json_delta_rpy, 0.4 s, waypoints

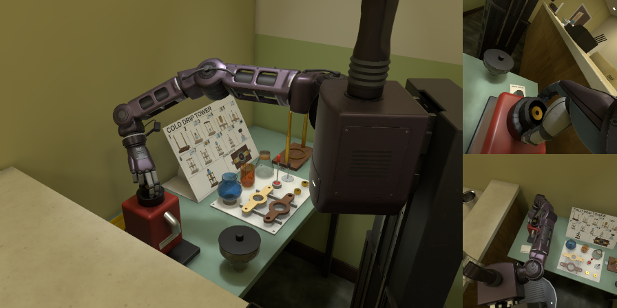R 530 -212 249, 0 0 -100, -51 86 0, 65, tips 12 0 105, 20 78 105, 5 78 106, -9 34 55, -18 33 50. Base. Camera 245 653 860, 6 -86 -50, -100 -6 0

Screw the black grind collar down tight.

{"arm": {"position": {"x": 0.3, "y": 0.5, "z": -1.1}, "rotation": {"roll": 0.0, "pitch": 0.1, "yaw": -1.2}, "grip": 0.67, "thumb": {"thumb_x": 0.1, "thumb_y": 5.7, "thumb_z": 0.0}, "index": {"index_x": 0.0, "index_y": -6.0, "index_z": 0.0}, "middle": {"middle_x": 0.0, "middle_y": -6.9, "middle_z": 0.0}, "ring": {"ring_x": 0.0, "ring_y": 0.0, "ring_z": 0.1}, "little": {"little_x": 0.2, "little_y": 0.2, "little_z": -0.6}}}
